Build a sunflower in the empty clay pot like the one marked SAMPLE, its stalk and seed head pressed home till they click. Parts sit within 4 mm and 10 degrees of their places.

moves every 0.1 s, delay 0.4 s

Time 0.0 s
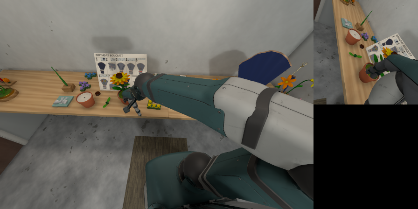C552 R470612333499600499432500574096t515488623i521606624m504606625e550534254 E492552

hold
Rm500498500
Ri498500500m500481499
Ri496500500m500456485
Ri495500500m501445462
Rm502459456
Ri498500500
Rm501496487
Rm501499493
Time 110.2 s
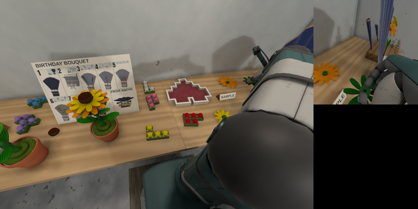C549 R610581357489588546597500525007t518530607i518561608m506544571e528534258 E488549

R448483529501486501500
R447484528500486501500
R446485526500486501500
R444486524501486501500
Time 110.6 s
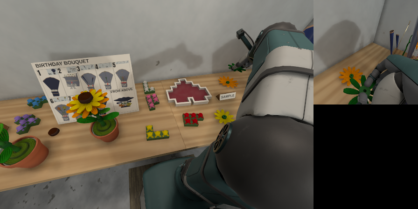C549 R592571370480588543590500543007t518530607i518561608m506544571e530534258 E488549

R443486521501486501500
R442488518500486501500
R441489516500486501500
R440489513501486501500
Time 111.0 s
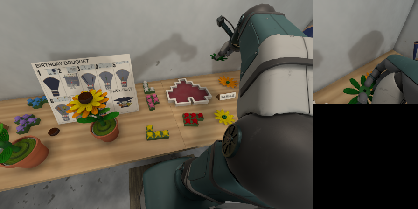C549 R571564380472588538580500560007t518530607i518561608m506544571e533533259 E488549

R439490511501486501500
R439491509500486501500
R439491506500486501500
R438491503500486501500
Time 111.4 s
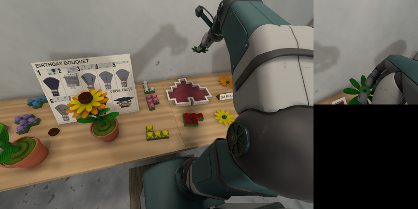C549 R549559387465588532567500574007t518530607i518561608m506544571e535533262 E488549

R438492501500486501500
R438493498500486501500
R438493496500486501500
R439493493501487501500
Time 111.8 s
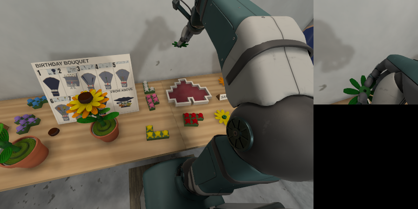C549 R525554390459588524551500586007t518530607i518561608m506544571e537533266 E488549

R439494491500487501500
R439494487500487501500
R439495485500487501500
R441496483500487501500
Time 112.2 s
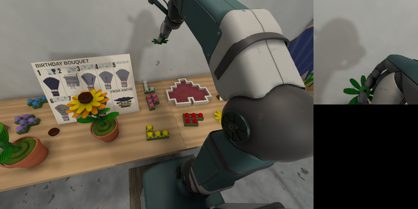C549 R501551390455588516534500594007t518530607i518561608m506544571e536533270 E488549

R441496481500487501500
R441496478500487501500
R443497476500487501500
R444497473500488501500
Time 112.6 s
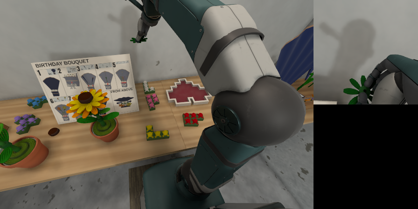C549 R477548385453588507516500599007t518530607i518560608m506544571e533533275 E488549

R445498471500488501500
R446498469500488501500
R447499468500488500500
R449499465500488500500
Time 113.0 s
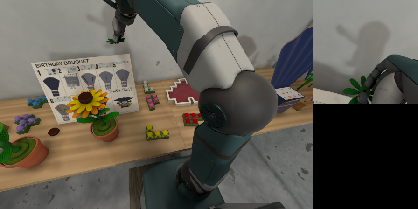C549 R454546376453588499498500600007t518530607i518560608m506544571e529534279 E488549

R450500463500488500500
R452500461500489501500
R453501460500489501500
R454501458500489501500
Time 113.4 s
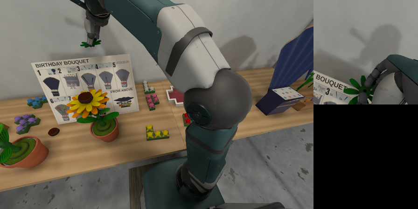C549 R433545364453588491480500598007t518530607i518560608m506544571e523535282 E488549

R456502456500489500500
R458503454499489500500
R460504453500489500500
R462504452500489501500
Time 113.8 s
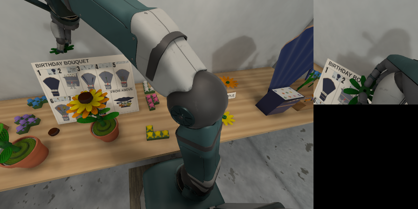C549 R417544351455588484466500594007t518530607i518560608m506544571e516537283 E488549

R464505451500489501500
R465507450499490501500
R467508450499490500500
R470510448500490500500
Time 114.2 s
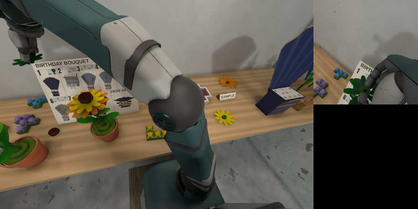C549 R398545331459588476450500586007t518530607i518560608m506544571e507539283 E488549

R472513448500490500500
R475518450500491501500
R477523454500492501500
R485525466500494500500
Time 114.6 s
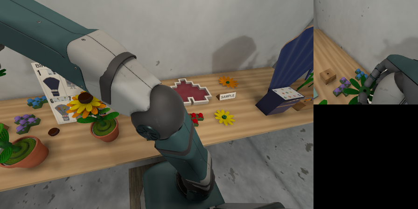C549 R384547311463588470437500578007t518530607i518560608m506544571e499542280 E488549

R492523480500497500500
R497515491
hold
R501500499500500500500
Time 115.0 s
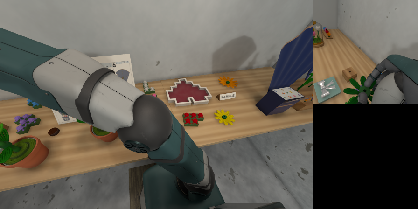C549 R373555291467588465427500569007t518530607i518560608m506544571e495544276 E488549

hold
R500500500
R500501501
R500503501
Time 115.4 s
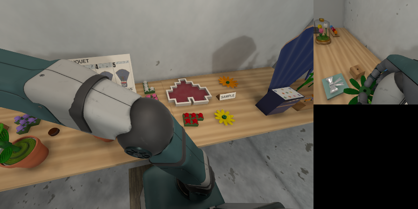C549 R371561285468588464425500566007t518530607i518560608m506544571e495544274 E488549

R501505501
R501507501
R500505501
R500503500
R500502500
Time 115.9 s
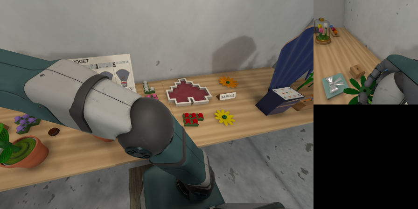C549 R371562286468588464425500566007t518530607i518560608m506544571e495544274 E488549

R500502500
R500502500
R500503500
hold
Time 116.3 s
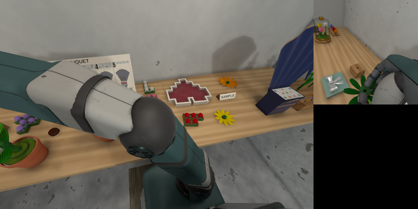C549 R371564286468588464425500566007t518530607i518560608m506544571e496543274 E488549

hold
R500499500
R500497500
R500494500
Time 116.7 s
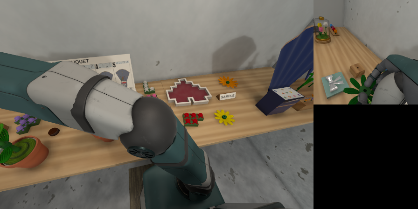C549 R371565286468588464425500566007t518531606i518560608m506544571e496543274 E488549

R501493500
hold
R500498500
hold
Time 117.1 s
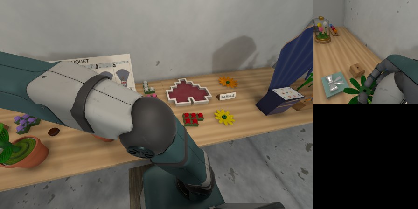C549 R371564286468588464425500566007t518531607i518561608m506544571e496543274 E488549

hold
hold
hold
hold
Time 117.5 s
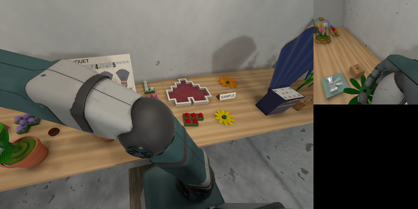C549 R371562286468588464425500566007t518531607i518560608m506544571e496544274 E488549

R499500501
hold
R500500500
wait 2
R501501500
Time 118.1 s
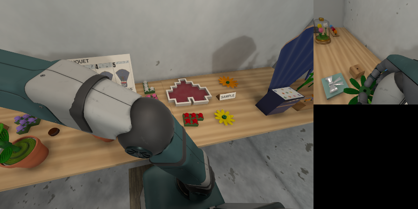C549 R371562286468588464425500566007t518531607i518560608m506544571e495544274 E488549

R502502499
R501503499
R501504499
R500504500
